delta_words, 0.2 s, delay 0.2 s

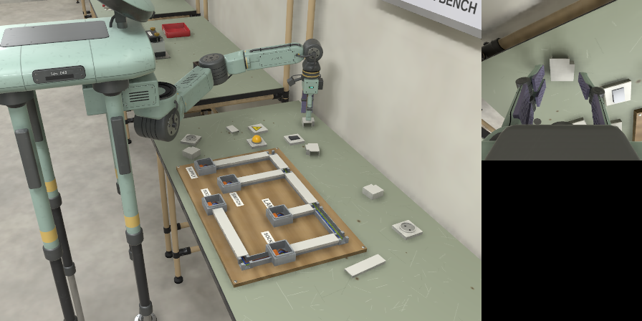R 258 823 1722, 0 100 0, -1 0 -100, 57. Base. Camera 876, 0 52 86, 100 0 0

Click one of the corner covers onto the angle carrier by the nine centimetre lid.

R down 9 tipaway 0 B500500500
